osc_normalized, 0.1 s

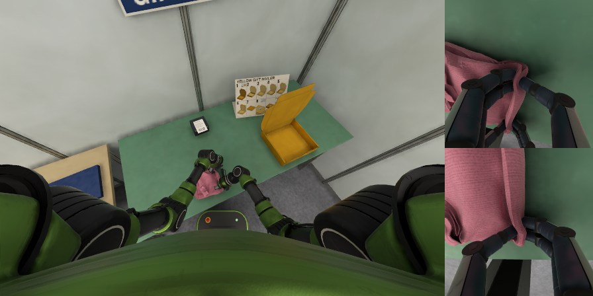R 324 5 19, -1 19 -98, 32 -93 -18, 3, tips 0 -9 141, 12 12 144, -12 12 144. L 442 51 21, -13 12 -98, 45 -88 -17, 3, tips 0 8 141, 12 -12 144, -12 -11 144. Base. Head 0 62. Camera 96 -1 993, 47 0 -88, 0 -100 0

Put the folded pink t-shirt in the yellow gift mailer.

[0.000, 0.000, 0.000, 0.000, 0.000, 0.000, 1.00, 0.000, 0.000, 0.000, 0.000, -0.007, -0.004, 0.000, 0.000, 0.000, 0.000, 0.000, 0.000, 0.000, 0.000, 0.000, 1.00, 0.000, 0.000, 0.000, 0.000, 0.000, 0.000, 0.000, 0.008, -0.003, 0.000, 0.000, 0.000, 0.000, 0.000]
